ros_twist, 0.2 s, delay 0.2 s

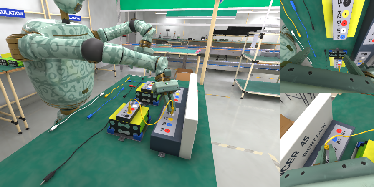R 704 -131 115, 42 -50 -76, -76 -64 0, 11. L 476 104 211, -12 -34 -93, 95 -32 -1, 110. Base. Camera 752 -695 431, -29 86 -41, 95 32 1

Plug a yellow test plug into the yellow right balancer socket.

right_twist: {linear: {x: -0.001, y: -0.012, z: -0.020}, angular: {x: 0.00, y: 0.00, z: 0.00}}
right_gripper: {position: 0.000}
left_twist: {linear: {x: 0.000, y: 0.000, z: 0.000}, angular: {x: 0.00, y: 0.00, z: 0.00}}
left_gripper: {position: 0.110}
cmd_vel: {linear: {x: 0.000, y: 0.000}, angular: {z: 0.00}}
